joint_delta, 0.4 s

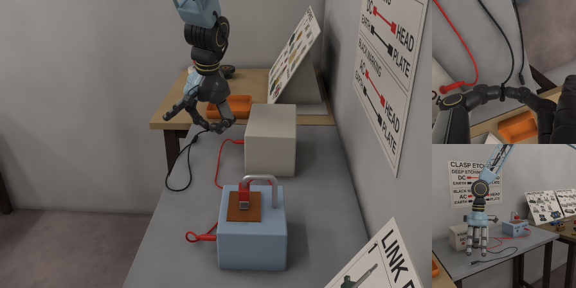R joints -10 52 26 103 -26 26 -87, 630 374 57, -1 18 -98, -73 68 13, 4, tips 0 -17 158, 30 122 160, 0 10 160, -30 126 155. Torso joints 579. Camera 502 -650 547, 13 88 -46, 99 -17 -5

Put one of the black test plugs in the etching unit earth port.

R532477485567547384582496t500503499i500502499m500495497r500499501
